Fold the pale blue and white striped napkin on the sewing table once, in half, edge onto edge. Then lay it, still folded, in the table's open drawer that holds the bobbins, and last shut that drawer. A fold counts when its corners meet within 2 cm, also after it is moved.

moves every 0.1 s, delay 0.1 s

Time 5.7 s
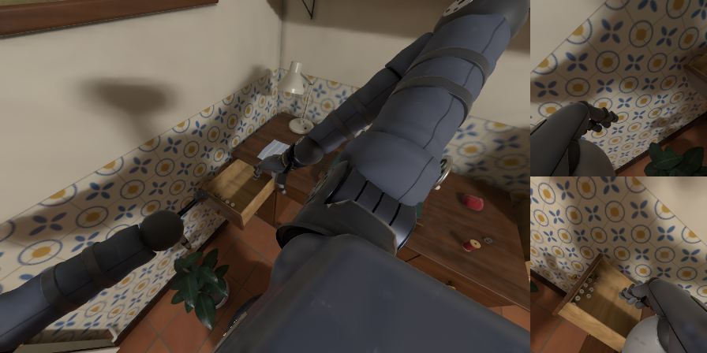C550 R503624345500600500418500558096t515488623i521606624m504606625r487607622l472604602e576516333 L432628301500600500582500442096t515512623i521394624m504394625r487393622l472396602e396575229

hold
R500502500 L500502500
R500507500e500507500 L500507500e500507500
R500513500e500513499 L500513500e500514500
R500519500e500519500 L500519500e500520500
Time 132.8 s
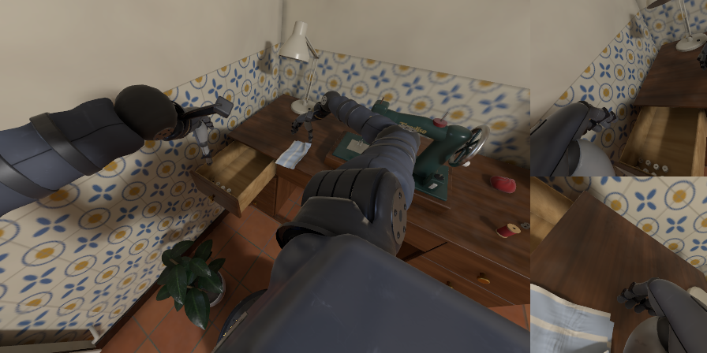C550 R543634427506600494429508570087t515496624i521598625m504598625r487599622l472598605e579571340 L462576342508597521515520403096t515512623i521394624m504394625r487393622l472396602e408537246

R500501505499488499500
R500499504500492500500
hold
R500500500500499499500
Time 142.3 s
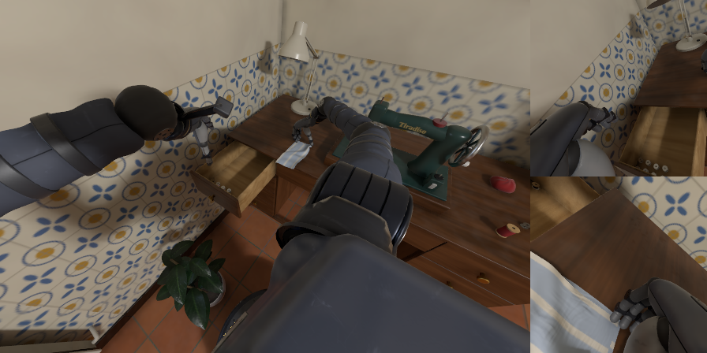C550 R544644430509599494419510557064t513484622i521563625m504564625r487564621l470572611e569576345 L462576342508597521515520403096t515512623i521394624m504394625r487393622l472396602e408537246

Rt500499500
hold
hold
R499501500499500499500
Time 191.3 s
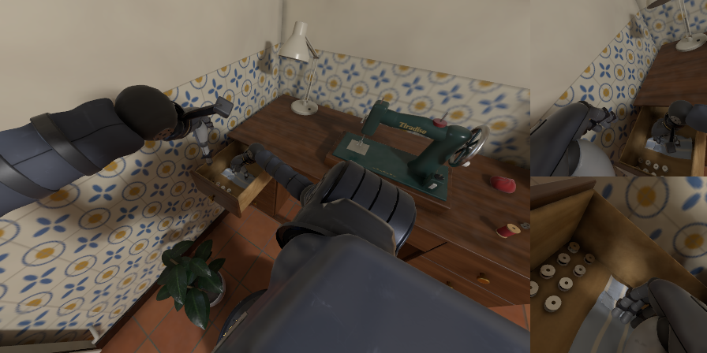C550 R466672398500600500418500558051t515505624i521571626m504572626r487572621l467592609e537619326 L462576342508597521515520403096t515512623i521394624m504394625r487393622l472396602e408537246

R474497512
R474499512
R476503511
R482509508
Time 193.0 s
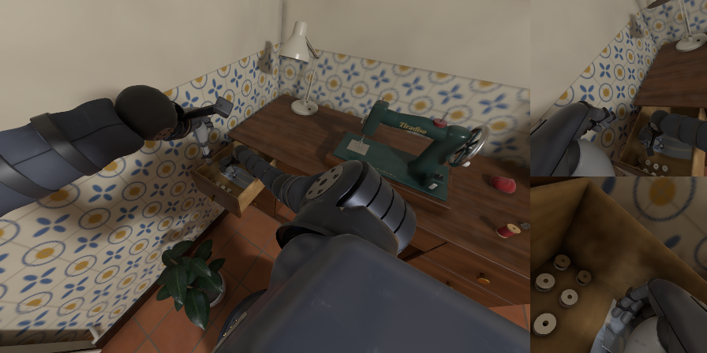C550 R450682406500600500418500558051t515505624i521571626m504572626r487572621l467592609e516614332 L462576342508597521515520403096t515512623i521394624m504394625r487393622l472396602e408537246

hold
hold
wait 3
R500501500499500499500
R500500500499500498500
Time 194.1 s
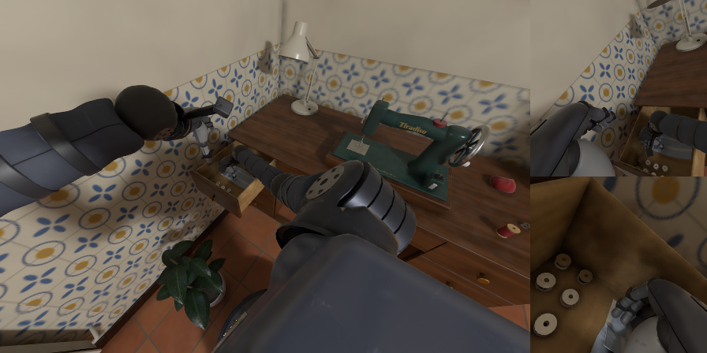C550 R450682406501600499418502558051t515505624i521571626m504571625r487572621l468592609e515614333 L462576342508597521515520403096t515512623i521394624m504394625r487393622l472396602e408537246

Rt502514501
Rt501512500l498497501
Rt501512500l498503499
Rl499503499
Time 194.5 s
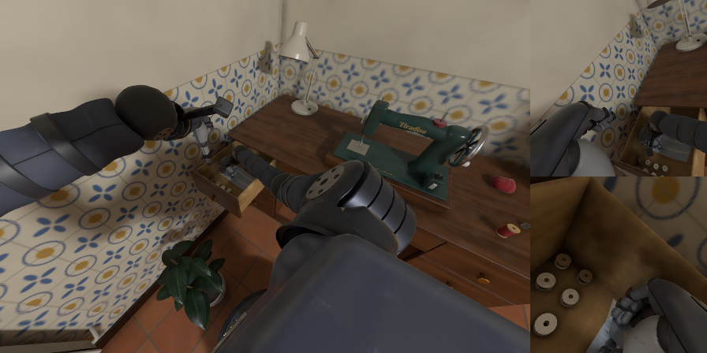C550 R450682406502600499418502558036t517521625i521571626m504571625r487572621l468585611e515614333 L462576342508597521515520403096t515512623i521394624m504394625r487393622l472396602e408537246

Rl499503499
hold
hold
hold
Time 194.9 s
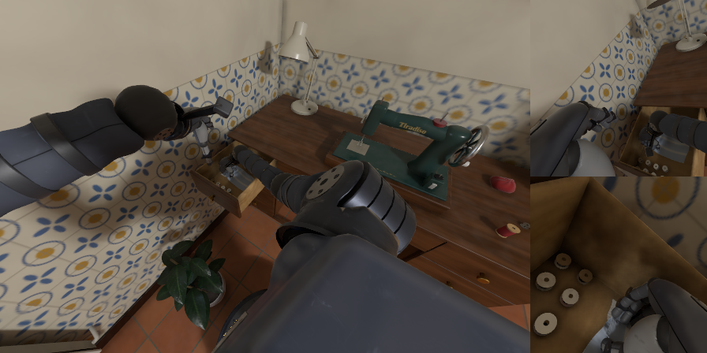C550 R450682406502600499418502558028t518528625i521572626m504571625r487572621l468587610e515614333 L462576342508597521515520403096t515512623i521394624m504394625r487393622l472396602e408537247

Rt499492500
Rt499486500
Rt498482501
Rt498481500
Rt498483499
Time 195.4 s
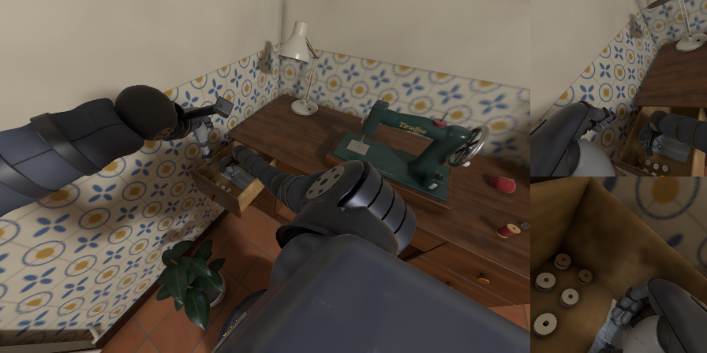C550 R450682406502600499418502558042t516514626i521571626m504571625r487572621l468587610e515613333 L462576342508597521515520403096t515512623i521394624m504394625r487393622l472396602e408537246

hold
Rt499494499
hold
hold
R500494499
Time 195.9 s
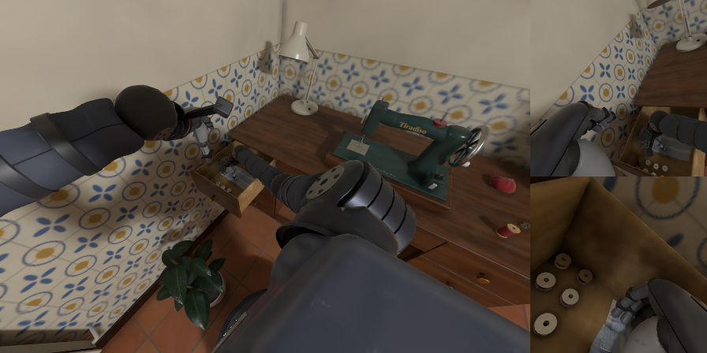C550 R450682406501600499418502558056t514500625i521571626m504571625r487572621l468587610e515614333 L462576342508597521515520403096t515512623i521394624m504394625r487393622l472396602e408537246

R500486499
R501479500
R503477499
R510482494
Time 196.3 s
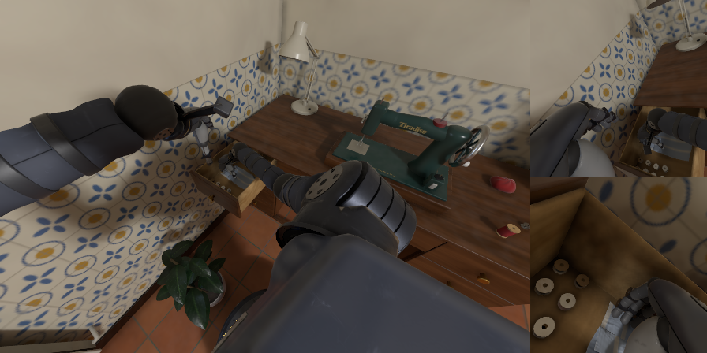C550 R450676406502600499418502558056t514500624i521571626m504571625r487572621l467587610e519614332 L462576342508597521515520403096t515512623i521394624m504394625r487393622l472396602e408537246

R509491493500500501500
hold
hold
R504498498
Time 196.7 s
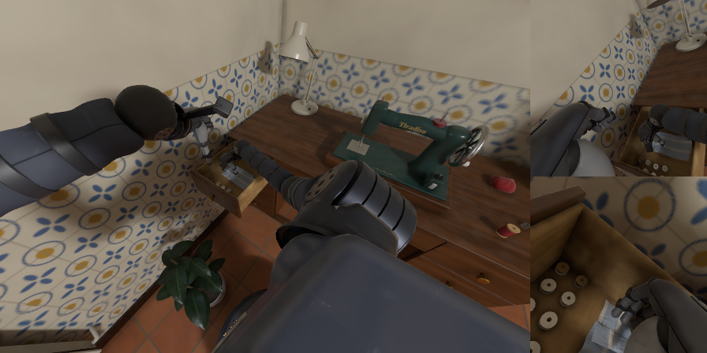C550 R453672404501600499418501558056t514500624i521571626m504571625r487572621l467587610e523616331 L462576342508597521515520403096t515512623i521394624m504394625r487393622l472396602e408537246

R511497493501500501500
R522497486
R530499480501500502500
R529505481501500502500
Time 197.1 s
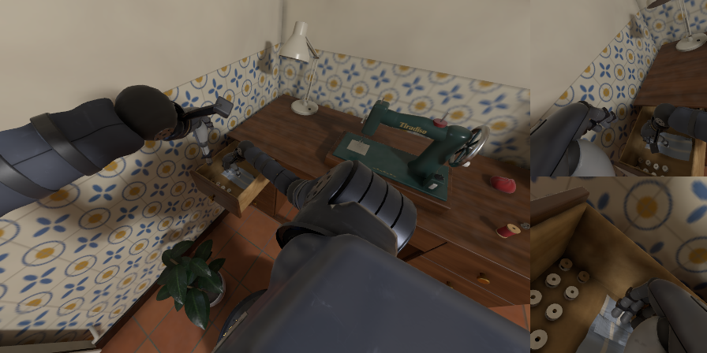C550 R458672401500600500418500558056t514500624i521571626m504571625r487572621l467588610e530618328 L462576342508597521515520403096t515512623i521394624m504394625r487393622l472396602e408537246

R522511485
R514514490
R509514494
R505509497
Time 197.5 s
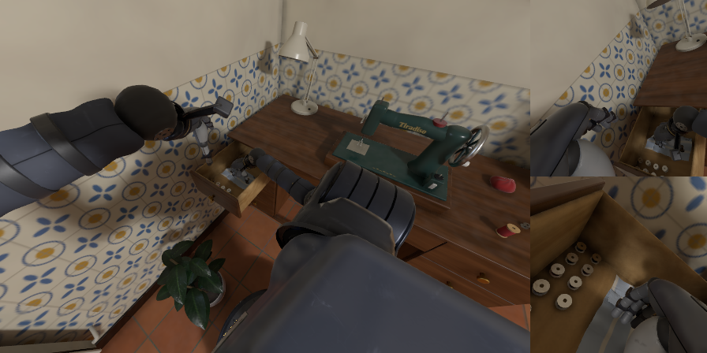C550 R468676394498600502419498558056t514500624i521571626m504571625r487572621l467588610e542621321 L462576342508597521515520403096t515512623i521394624m504394625r487393622l472396602e408537246

hold
hold
Rt501506500i500506500m500505500r500507500l503505498
Ri499509501m500508502r501509501
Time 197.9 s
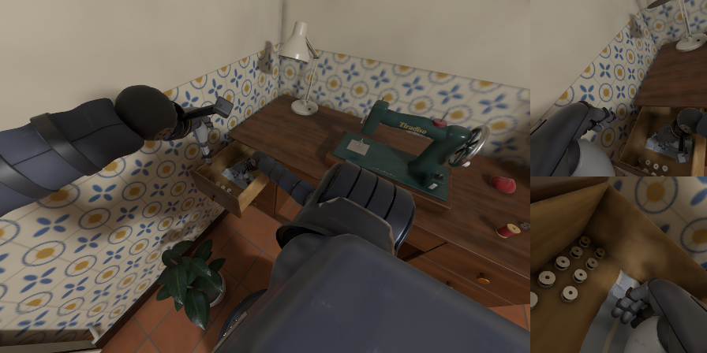C550 R469678394498600501419498558056t515501625i521573626m504573626r487574621l468588610e542621321 L462576342508597521515520403096t515512623i521394624m504394625r487393622l472396602e408537246

Ri499509501m500509502r501509501l503505498
Ri499509500m500509501r501509500l503505498
Ri500509500m500509501r500509500
Rm500508500r500509500l501505498
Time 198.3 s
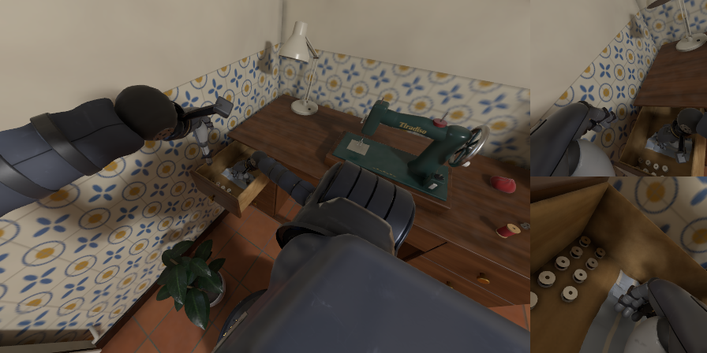C550 R469677394498600501418498558064t515506624i520585626m504585628r488586622l473593608e542621321 L462576342508597521515520403096t515512623i521394624m504394625r487393622l472396602e408537246

Ri500504500m500508500r500509500l500505498
Ri500503500m500507499r499509499l500505498
Ri500503500m500507499r499508499l499505498
Rm500507499r500506499l499504498
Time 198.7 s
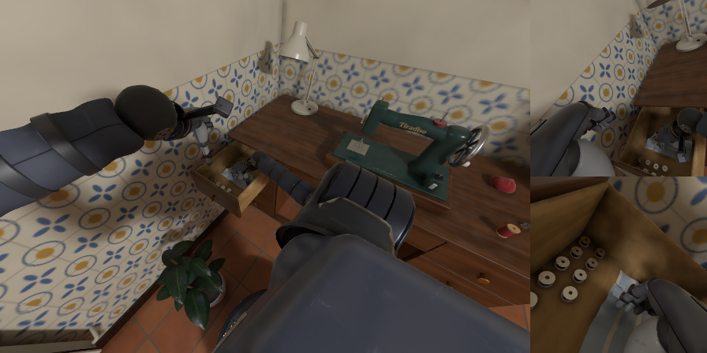C550 R469677394498600501418498558072t515506624i520590627m504594627r488598622l473599605e542621321 L462576342508597521515520403096t515512623i521394624m504394625r487393622l472396602e408537246

Ri500502500m500507499r500504500
Ri500502500m500506499r500503500
R500501500i500502500
R499504500501500501500i500502500
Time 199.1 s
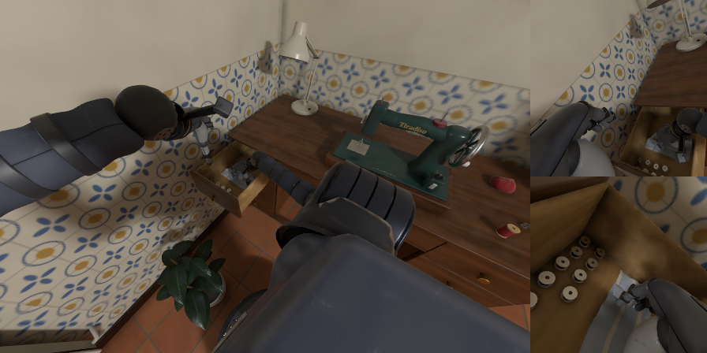C550 R469678394498600501419498558076t515506624i520593627m504601626r488602621l472601604e542621321 L462576342508597521515520403096t515512623i521394624m504394625r487393622l472396602e408537246

R499508499i500502500
R499509499501500501500i500502500
R499508500i500503500
R499506500
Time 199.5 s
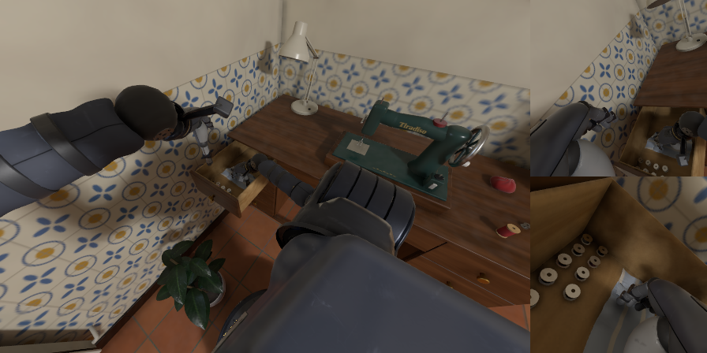C550 R468681394497600503419496558078t515506624i520596627m504602626r488602621l472601604e542622320 L462576342508597521515520403096t515512623i521394624m504394625r487393622l472396602e408537246

R500504500i500504500
R500502500i500505499
hold
Ri500503499
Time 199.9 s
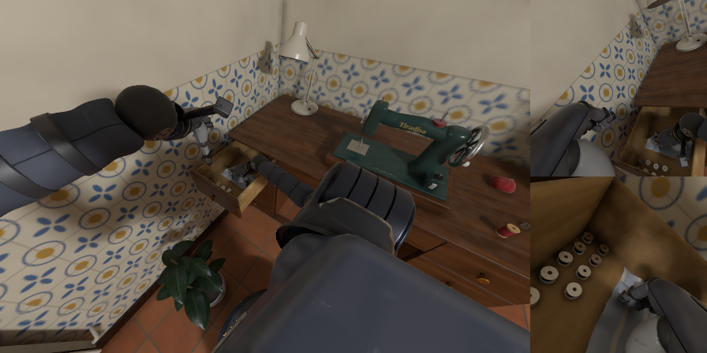C550 R468682394497600503419496558081t515505624i521601626m504602626r488602621l472601604e541622321 L462576342508597521515520403096t515512623i521394624m504394625r487393622l472396602e408537247

hold
hold
R500502499499500499500
hold
hold
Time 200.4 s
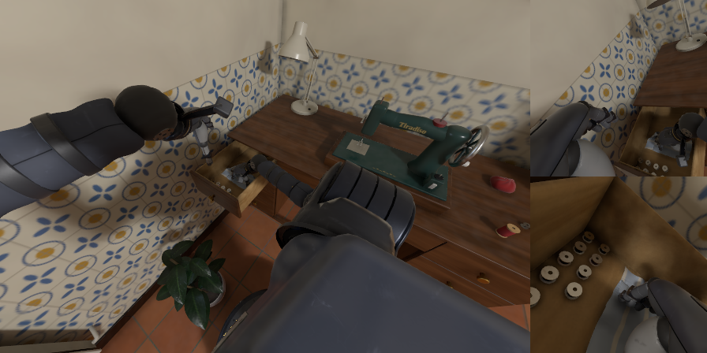C550 R468682394498600502419497558081t515505624i521601626m504602626r488602621l472601604e540622321 L462576342508597521515520403096t515512623i521394624m504394625r487393622l472396602e408537246

hold
Rt499494500
hold
Rt499494500
R501501500t499494500
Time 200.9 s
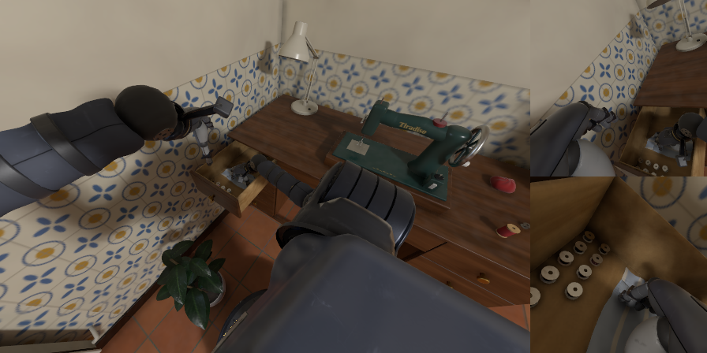C550 R468682394498600502419497558087t514500624i521601626m504602626r488602621l472601604e540622321 L462576342508597521515520403096t515512623i521394624m504394625r487393622l472396602e408537246

hold
hold
hold
hold
hold
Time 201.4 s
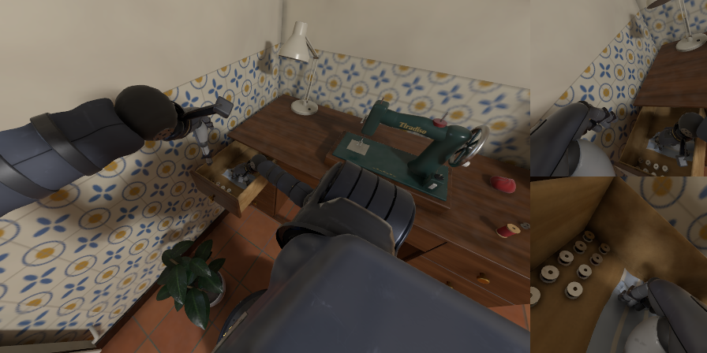C550 R468682394498600502419497558090t513496625i521601626m504602626r488602621l472601604e541622321 L462576342508597521515520403096t515512623i521394624m504394625r487393622l472396602e408537246

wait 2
Ri501504499m500509499r499509498l498505497
Ri502504499r498509498l497502499
Ri502504499m501509498r498509497l497502499
Ri501504499m501509498r499508497l498503498
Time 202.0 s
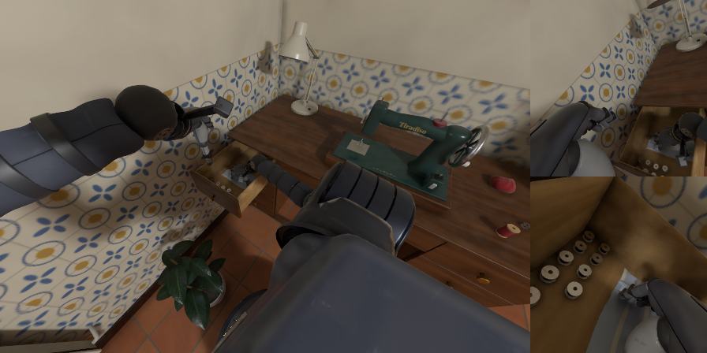C550 R468682394498600502419497558096t513496625i522605624m504611625r486612619l469604602e541622321 L462576342508597521515520403096t515512623i521394624m504394625r487393622l472396602e408537246

Rm500509498r499508496l499503498
Ri500504499m500509497r499508496l499503498
Rm500509497r499508496l499504497
Ri500504498m500509496r500508496l499504497
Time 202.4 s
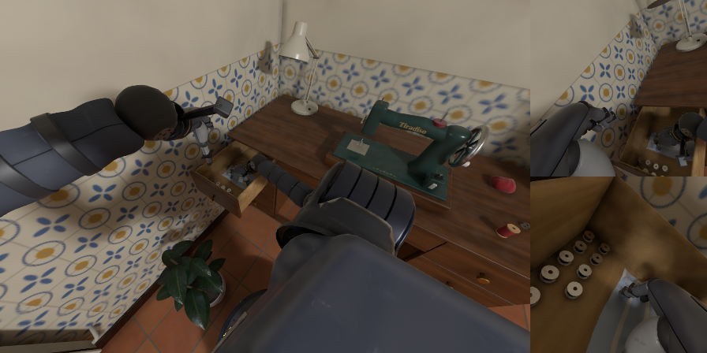C550 R468682394498600502419497558096t513496625i523608623m504621622r485621615l468608600e541622321 L462576342508597521515520403096t515512623i521394624m504394625r487393622l472396602e408537246

Ri501505498m500509496r500508495l499504497
Ri501506497m500508495r500507496l499505496
Ri501505498m500507497r499505497
Rt500497499i500504498m500505497r499503498l499504497
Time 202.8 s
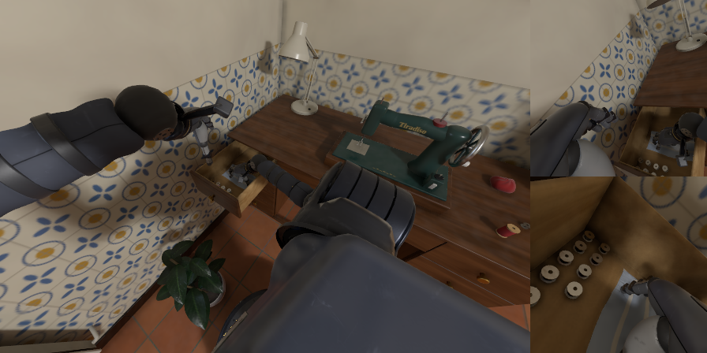C550 R468682394498600502419497558096t513496625i523614621m504633616r485631609l466613596e541622321 L462576342508597521515520403096t515512623i521394624m504394625r487393622l472396602e408537246

Rt500495499i500504498m500503498r500503498l499504497
Rt500495499i500503498m500503498r500503498
R500501500500500500500t499495499i500503498m500502499l499502498
Rt500498500r500502499
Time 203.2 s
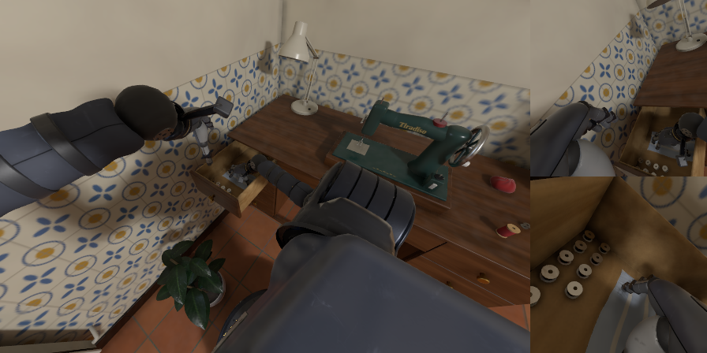C550 R468682394498600502419497558096t513491624i523616619m504638614r484635607l466617593e541622321 L462576342508597521515520403096t515512623i521394624m504394625r487393622l472396602e408537246

Rt500501500i500504498m500502500l499502498
Rt501503501l499502498
R500499500t501504501m500502499l499502498
R500494500t501503501i501503498m500502499
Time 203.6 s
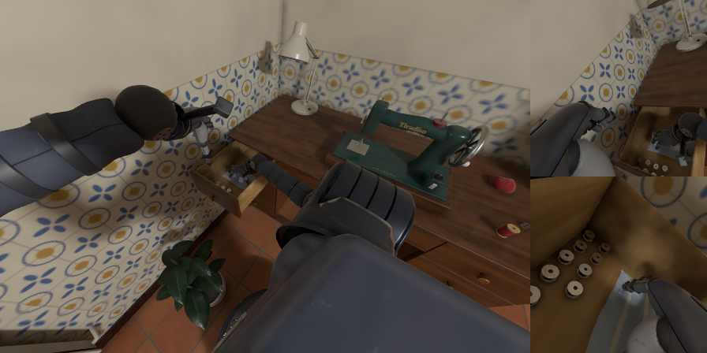C550 R468682394498600501419498558096t513491624i523620618m504640613r484636606l464620590e540622321 L462576342508597521515520403096t515512623i521394624m504394625r487393622l472396602e408537246

R500487500t500501500i501503498l500501499
R500480500i500503498m500501499
R499476500
R498473500t500499500
